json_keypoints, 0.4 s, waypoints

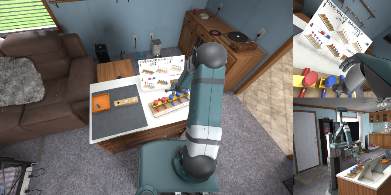R 586 -39 966, 0 0 -100, 99 -11 0, 49, tips 15 15 124, 24 79 125, 6 79 126. Base. Head 0 56. Camera 11 173 1744, 56 0 -83, 0 -100 0
{"arm": {"points": [586.0, -39.3, 1086.1, 551.4, -35.3, 966.1, 620.5, -42.7, 966.1], "thumb": [14.5, 14.5, 124.3], "index": [24.0, 79.0, 125.4], "middle": [6.1, 79.1, 125.5]}, "base": [0.0, 0.0, 0.000], "head": [-0.001, 0.980]}

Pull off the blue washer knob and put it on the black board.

{"arm": {"points": [587.1, -44.2, 1083.8, 552.2, -40.3, 963.8, 621.6, -48.0, 963.7], "thumb": [14.6, 14.2, 124.3], "index": [24.0, 79.3, 125.5], "middle": [6.1, 78.7, 124.8]}, "head": [-0.004, 0.980]}
